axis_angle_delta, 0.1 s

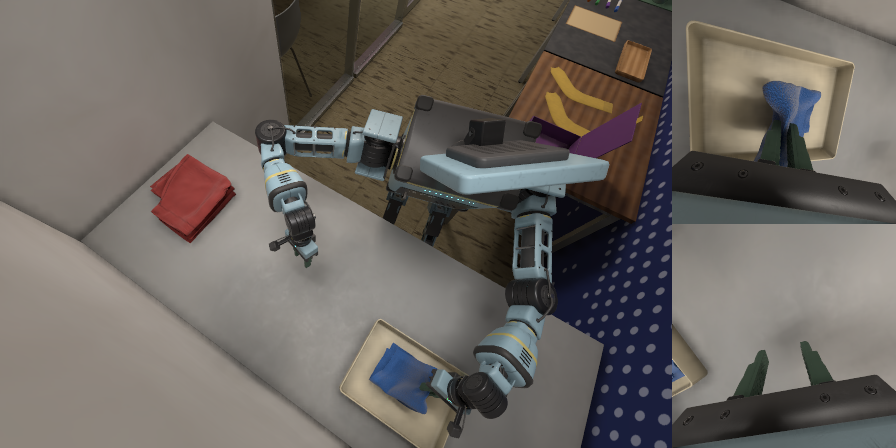R 438 -382 936, 19 4 -98, -54 -83 -14, 46. L 700 83 939, 10 -33 -94, -37 -89 27, 10. Base. Camera 730 -215 1907, -42 -9 -90, -29 96 4

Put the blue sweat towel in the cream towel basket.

right position: 0.0 0.0 0.0
left position: 0.4 1.5 -1.6; rotation: -0.79 0.45 -0.41 0.9; gripper: 0.8
base: 0.0 0.0 0.0
